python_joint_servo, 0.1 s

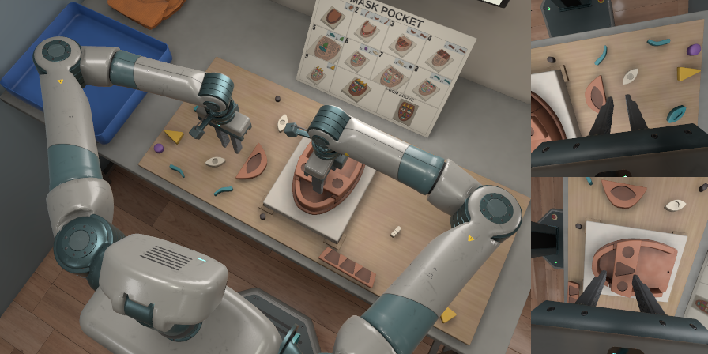R joints 85 20 -87 111 -94 93 1, 514 -15 122, 0 0 -100, 100 0 0, 61. L joints 92 52 -103 124 84 -80 72, 494 255 79, 0 0 -100, 0 100 0, 28. Torso joints 688. Base. Camera 66 -211 1264, 30 26 -92, 51 -86 -8
right.servo_j([1.476, 0.349, -1.511, 1.943, -1.649, 1.623, 0.022])
right.gripper.move(0.061)
left.servo_j([1.603, 0.908, -1.804, 2.163, 1.468, -1.388, 1.260])
left.gripper.move(0.028)
torso.move(0.688)
base.move(0.000, 0.000, 0.000)

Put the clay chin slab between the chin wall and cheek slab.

right.servo_j([1.484, 0.498, -1.494, 2.159, -1.618, 1.639, 0.091])
left.servo_j([1.580, 0.758, -1.806, 2.152, 1.445, -1.375, 1.403])
torso.move(0.687)
